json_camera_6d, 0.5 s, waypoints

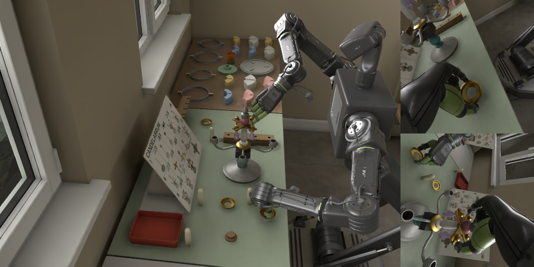R 215 -60 1546, -49 53 69, -48 50 -72, 49, tips 14 2 123, 14 89 124, 6 44 74, -10 40 65, -22 39 60. L 244 283 1470, 17 80 57, 3 57 -82, 34, tips 15 -12 125, 15 -79 125, 6 -44 68, -9 -40 60, -21 -39 55. Base. Camera 1106, -2 -82 -57
{"right": {"position": [0.215, -0.060, 1.546], "rotation": [0.727, 0.686, -0.016, -0.484, 0.497, -0.720], "gripper": 0.049, "thumb": [0.014, 0.002, 0.123], "index": [0.014, 0.089, 0.124], "middle": [0.006, 0.044, 0.074], "ring": [-0.010, 0.040, 0.065], "little": [-0.022, 0.039, 0.060]}, "left": {"position": [0.244, 0.283, 1.470], "rotation": [0.985, -0.158, -0.070, 0.034, 0.574, -0.818], "gripper": 0.034, "thumb": [0.015, -0.012, 0.125], "index": [0.015, -0.079, 0.125], "middle": [0.006, -0.044, 0.068], "ring": [-0.009, -0.040, 0.060], "little": [-0.021, -0.039, 0.055]}, "base": [0.000, 0.000, 0.000]}

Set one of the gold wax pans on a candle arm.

{"right": {"position": [0.247, -0.092, 1.580], "rotation": [0.750, 0.657, -0.071, -0.499, 0.493, -0.713], "gripper": 0.047, "thumb": [0.015, 0.003, 0.124], "index": [0.015, 0.090, 0.124], "middle": [0.006, 0.044, 0.074], "ring": [-0.010, 0.040, 0.066], "little": [-0.022, 0.039, 0.060]}, "left": {"position": [0.221, 0.186, 1.447], "rotation": [0.985, -0.158, -0.070, 0.034, 0.573, -0.819], "gripper": 0.020, "thumb": [0.016, -0.028, 0.123], "index": [0.017, -0.063, 0.123], "middle": [0.006, -0.044, 0.064], "ring": [-0.009, -0.041, 0.057], "little": [-0.021, -0.040, 0.052]}, "base": [0.000, 0.000, 0.000]}
